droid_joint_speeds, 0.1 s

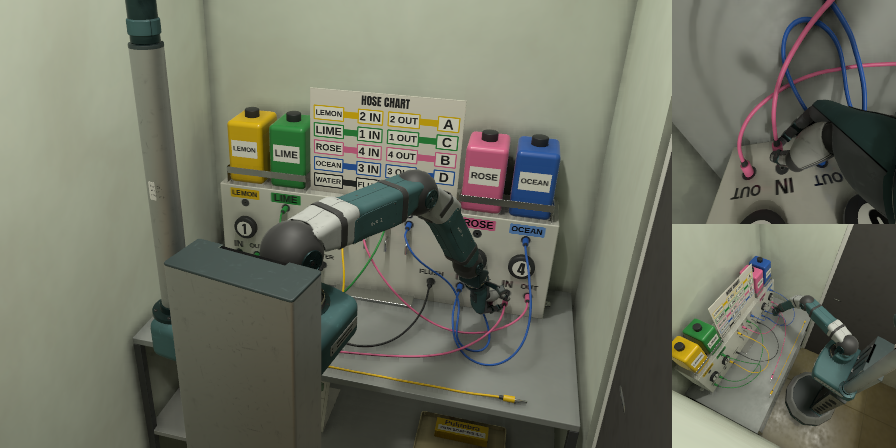R joints 19 81 63 -1 -154, 744 -270 75, 77 -55 -32, -9 40 -91, 2, tips 15 36 124, 16 61 126, 6 45 62. Torso joints 820. Base. Camera -816 -519 1072, 80 39 -45, 45 -90 1

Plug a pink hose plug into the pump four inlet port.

[0.00, 0.00, 0.04, -0.10, -0.10, 1.00, 0.000, 0.000, 0.000, 0.000, 0.000, 0.000, 0.000, 0.000, 0.000, 0.000, 0.000, 0.000, 0.00]
